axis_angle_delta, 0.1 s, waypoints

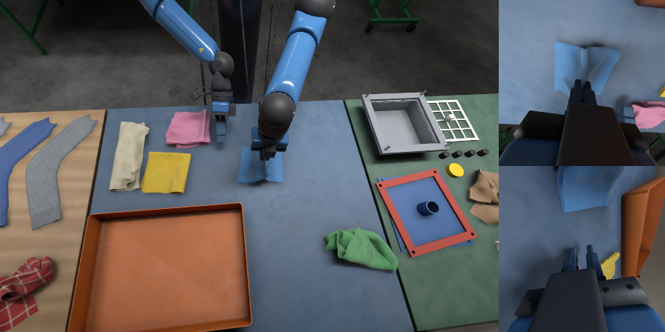R 360 -48 41, 68 0 -73, 73 -1 68, 20. L 441 91 86, 0 0 -100, 0 -100 0, 6. Base. Camera 738 10 704, -39 5 -92, 0 100 6

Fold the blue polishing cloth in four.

right position: 0.0 0.0 0.0; rotation: -0.14 0.99 0.07 0.7
left position: 0.0 0.1 0.5; rotation: 0.04 -0.69 -0.72 0.3; gripper: 0.6
base: 0.0 0.0 0.0
